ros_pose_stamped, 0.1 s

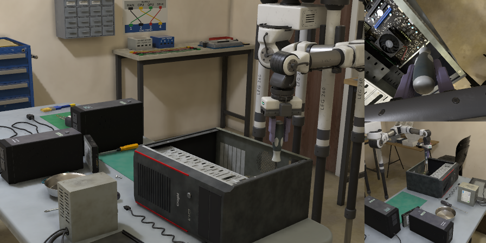R 596 312 239, 0 -2 -100, -85 52 -1, 31. Base. Camera 1837 1256 731, -64 -71 -28, -75 67 1
pose: {position: {x: 0.5965, y: 0.3116, z: 0.2385}, orientation: {x: 0.490, y: -0.872, z: 0.008, w: 0.004}}
gripper: {position: 0.0309}
base: {forward: 0.0000, left: 0.0000, turn_left: 0.000}

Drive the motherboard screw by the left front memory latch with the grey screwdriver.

pose: {position: {x: 0.5942, y: 0.3119, z: 0.2385}, orientation: {x: 0.708, y: -0.706, z: 0.008, w: 0.001}}
gripper: {position: 0.0216}
base: {forward: 0.0000, left: -0.0001, turn_left: 0.000}
